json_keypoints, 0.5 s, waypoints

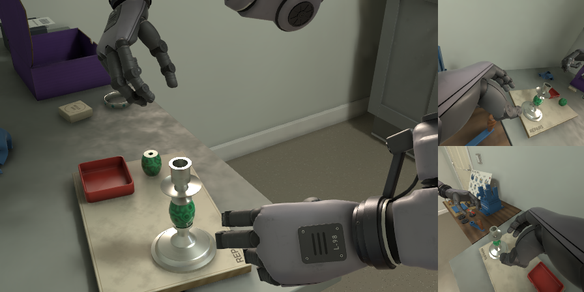R 557 -233 241, -24 52 -82, 91 42 0, 48, tips 15 16 124, 23 79 126, 5 78 125, -11 40 66, -27 38 60. L 586 50 189, -14 -78 -61, -96 26 -11, 44, tips 15 -18 124, 23 -76 126, 5 -77 125, -11 -40 66, -27 -38 60. Base. Camera 870 392 562, -48 -71 -52, -83 56 0
{"right": {"points": [586.1, -296.3, 338.9, 526.7, -247.6, 240.7, 588.2, -219.3, 240.9], "thumb": [15.2, 15.7, 124.3], "index": [23.4, 78.6, 125.6], "middle": [5.0, 78.0, 125.2], "ring": [-11.3, 39.9, 66.3], "little": [-27.0, 37.6, 59.7]}, "left": {"points": [603.3, 143.3, 262.6, 555.7, 58.1, 185.9, 616.8, 41.5, 192.8], "thumb": [15.2, -17.6, 124.4], "index": [23.1, -76.0, 125.6], "middle": [5.0, -76.6, 125.1], "ring": [-11.3, -39.8, 66.1], "little": [-27.0, -37.6, 59.7]}, "base": [0.0, 0.0, 0.000]}

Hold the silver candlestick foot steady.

{"right": {"points": [587.4, -245.8, 343.9, 536.1, -217.3, 234.1, 594.1, -185.5, 235.3], "thumb": [15.2, 16.7, 124.3], "index": [23.4, 77.6, 125.6], "middle": [5.0, 77.9, 125.4], "ring": [-11.3, 40.0, 66.5], "little": [-27.0, 37.4, 60.1]}, "left": {"points": [608.2, 103.9, 226.0, 559.5, 15.2, 154.5, 619.3, -0.1, 159.5], "thumb": [15.2, -18.6, 124.4], "index": [23.1, -75.3, 125.8], "middle": [5.0, -75.6, 125.1], "ring": [-11.3, -39.8, 65.4], "little": [-27.0, -37.4, 60.1]}, "base": [0.2, -0.2, 0.000]}
